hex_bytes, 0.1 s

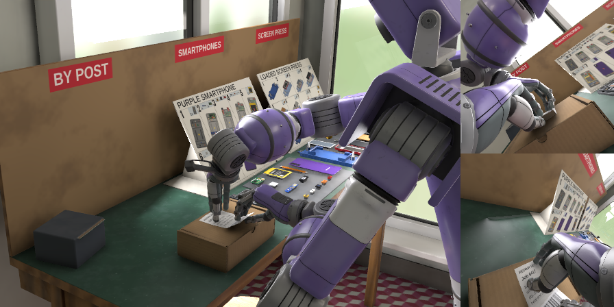R -24 581 1197, -1 100 1, -10 -1 99, 33, tips 16 22 125, 21 69 125, 4 71 125, -13 72 121. L 50 571 1160, -61 68 41, 56 73 -38, 4, tips 15 -36 125, 20 -53 125, 4 -56 124, -13 -51 122. Base. Camera 662, 1 34 94, 100 -2 0

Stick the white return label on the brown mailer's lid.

800800800800800800A638008008008008008008008008008008008008067F87EC7CF7F77FABB380185E7F18017B57FC8007AF8007FF7BF800800800800
